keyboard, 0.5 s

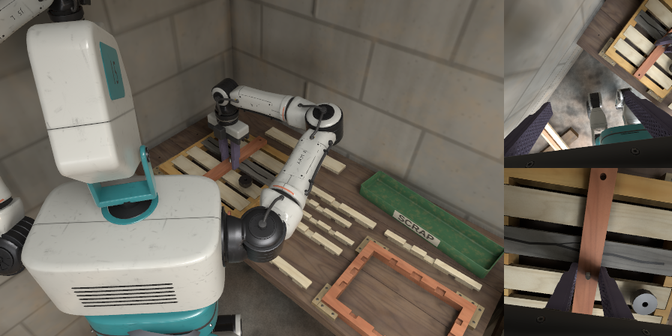R -77 810 882, 0 100 0, 74 0 -68, 36. L -392 493 790, 0 100 0, 100 0 4, 128. Base. Camera 858, -1 69 73, 100 1 0

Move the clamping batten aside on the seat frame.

R> r35 x10
